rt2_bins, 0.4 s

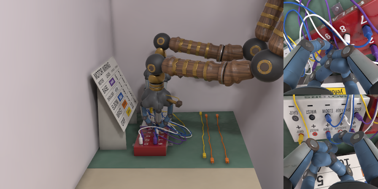R 708 -225 119, 18 18 -97, 68 69 26, 0, tips 0 8 165, 20 0 179, 0 -25 113, -20 0 178. L 676 -23 73, 6 -26 -97, -19 95 -26, 0, tips 0 -18 148, 15 -1 179, 0 24 111, -13 0 179. Base. Camera 522 1474 600, 13 -96 -25, -99 -12 -6

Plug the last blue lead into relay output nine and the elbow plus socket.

0 128 128 128 128 128 128 255 128 128 128 128 128 128 128 128 128 128 128 128 127 130 122 129 130 128 254 128 128 128 128 128 128 128 128 128 128 128 128 128 128 128
